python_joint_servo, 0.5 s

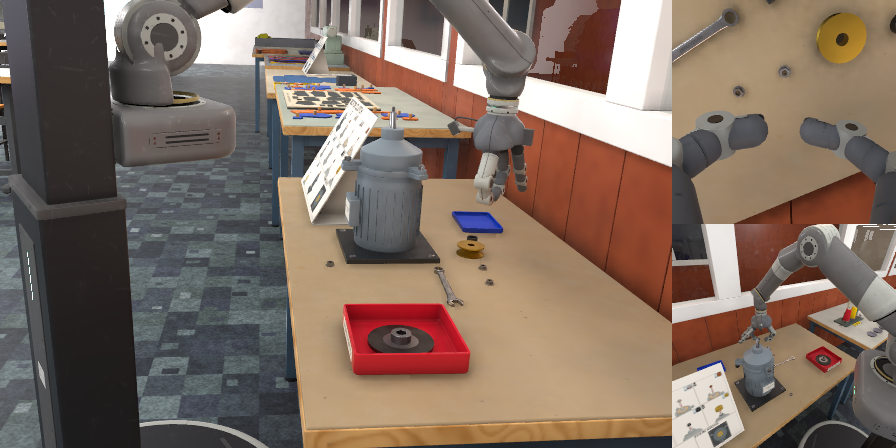R joints 10 51 -12 83 -3 56 -66, 661 -198 147, -1 0 -100, 90 43 -1, 24, tips 0 -25 158, 30 123 159, 0 22 160, -30 123 158. Torso joints 763. Base. Camera -317 -1035 488, 55 77 -31, 82 -57 4
arm.servo_j([0.179, 0.888, -0.207, 1.451, -0.046, 0.975, -1.158])
arm.gripper.move(0.024)
arm.move_thumb(0.000, -0.025, 0.158)
arm.move_index(0.030, 0.123, 0.159)
arm.move_middle(0.000, 0.022, 0.160)
arm.move_ring(-0.030, 0.123, 0.158)
torso.move(0.763)
base.move(0.000, 0.000, 0.000)

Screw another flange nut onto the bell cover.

arm.servo_j([0.193, 1.059, -0.188, 1.413, 0.049, 0.810, -1.031])
arm.move_index(0.030, 0.125, 0.156)
arm.move_middle(0.000, 0.023, 0.160)
arm.move_ring(-0.030, 0.125, 0.157)
